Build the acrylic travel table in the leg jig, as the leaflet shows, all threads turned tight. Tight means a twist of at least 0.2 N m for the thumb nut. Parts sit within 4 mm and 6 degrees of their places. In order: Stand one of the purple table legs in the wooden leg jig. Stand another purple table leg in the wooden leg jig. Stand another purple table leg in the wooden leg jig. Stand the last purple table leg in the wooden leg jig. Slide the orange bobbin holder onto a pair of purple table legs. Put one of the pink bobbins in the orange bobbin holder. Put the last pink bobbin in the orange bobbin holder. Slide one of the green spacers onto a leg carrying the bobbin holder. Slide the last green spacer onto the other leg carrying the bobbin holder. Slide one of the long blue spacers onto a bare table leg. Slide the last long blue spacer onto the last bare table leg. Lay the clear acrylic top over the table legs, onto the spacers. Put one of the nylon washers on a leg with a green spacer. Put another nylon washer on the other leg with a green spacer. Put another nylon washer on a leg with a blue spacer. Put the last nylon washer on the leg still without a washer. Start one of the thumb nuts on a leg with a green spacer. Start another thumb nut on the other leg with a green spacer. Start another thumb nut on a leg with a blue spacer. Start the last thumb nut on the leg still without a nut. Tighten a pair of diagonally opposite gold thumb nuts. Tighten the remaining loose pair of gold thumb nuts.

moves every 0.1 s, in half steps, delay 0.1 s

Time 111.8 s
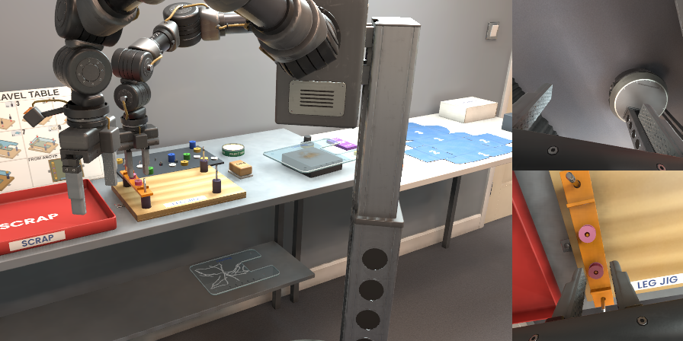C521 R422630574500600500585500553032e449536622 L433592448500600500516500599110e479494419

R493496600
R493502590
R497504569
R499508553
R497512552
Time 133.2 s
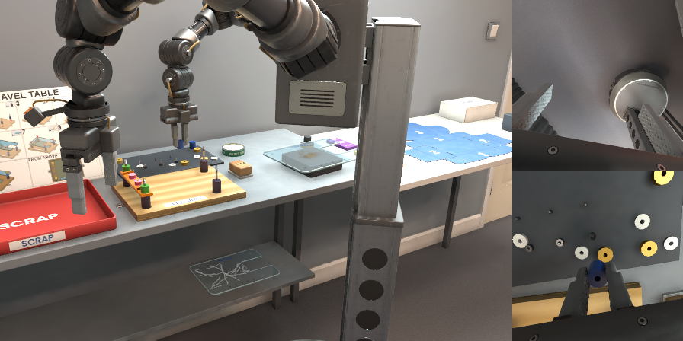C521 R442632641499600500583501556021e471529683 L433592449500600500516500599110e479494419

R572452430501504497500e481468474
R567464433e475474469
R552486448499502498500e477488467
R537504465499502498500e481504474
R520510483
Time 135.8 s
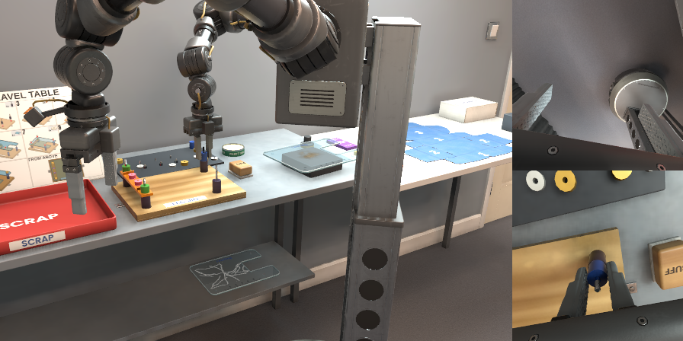C521 R461637623500600500584500554030e465536675 L433592449500600500516500599110e479494419

hold
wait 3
R500470500
R501442502
R498430508500502500500e508438509
R498440516500506500500
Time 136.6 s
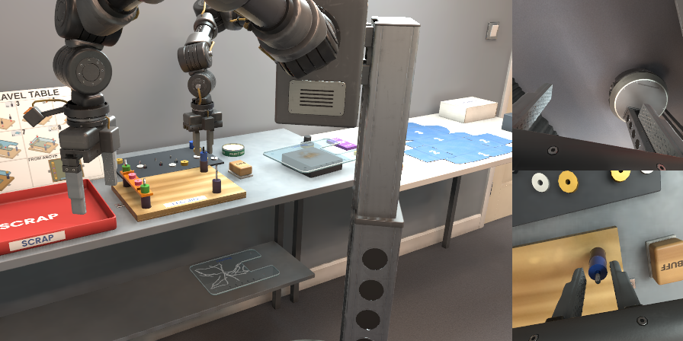C521 R461631623500600500584500554031e465532675 L433592449500600500516500599110e479494419

R494462528500508500500
R491486541500510500500
R486506559500516500500
R482516576500524500500
R478524592500528500500
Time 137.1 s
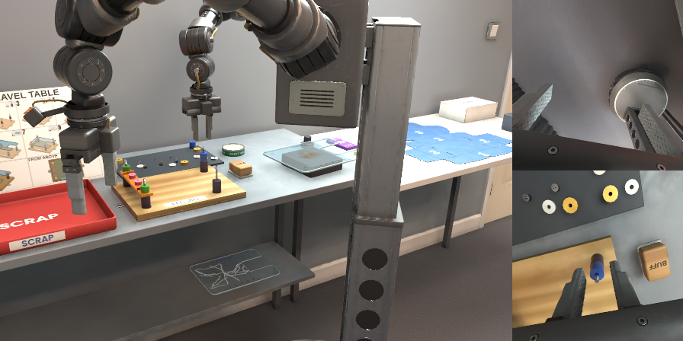C521 R459624631500600500589500546031e471525683 L433592448500600500516500599110e479494419

R474532604500532500500e558518558
R473536610500534500500e557516551
R473536613500534500500
R473534613500534500500
R473536613500534500500
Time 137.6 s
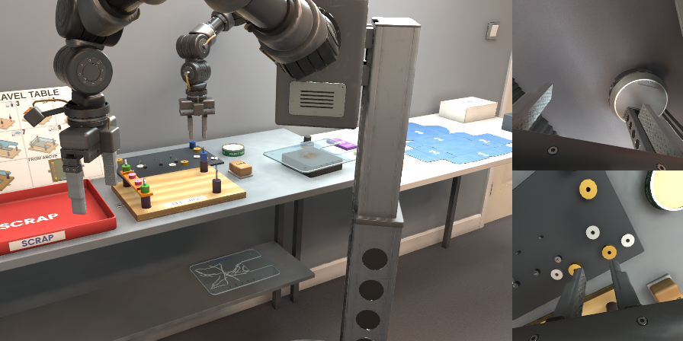C521 R451632659500600500598500518031e487530698 L433592449500600500516500599110e479495419

R473536610501534502500
R474534607503532501500
R478526588501526502500
R484518565501520502500e512520507
R493510533e505516504
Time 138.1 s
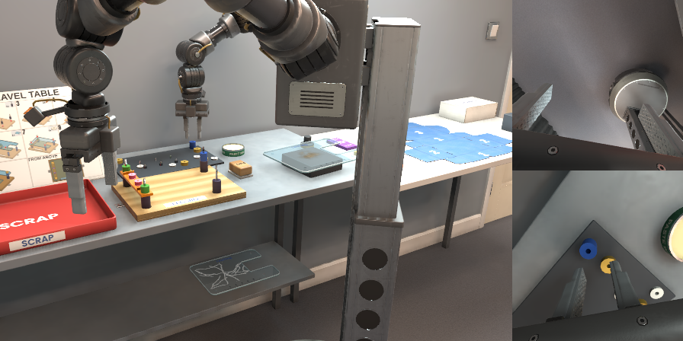C521 R445640685500600499600500491031e492536702 L433592449500600500516500599110e479494419

R498504511
hold
hold
hold
hold
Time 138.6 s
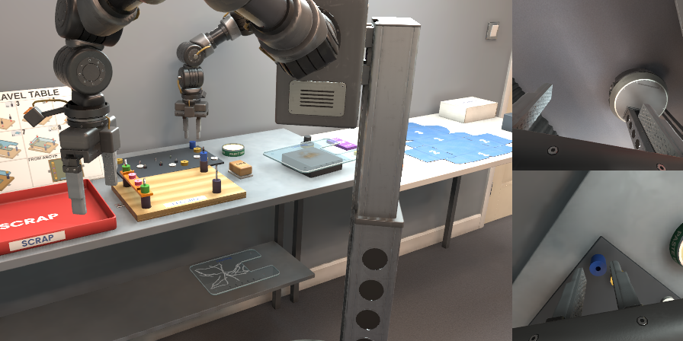C521 R444641687500600500599500489031e493537702 L433592449500600500516500599110e479494419

R501518497
R500534496
R500538496
R499530498
R500516500
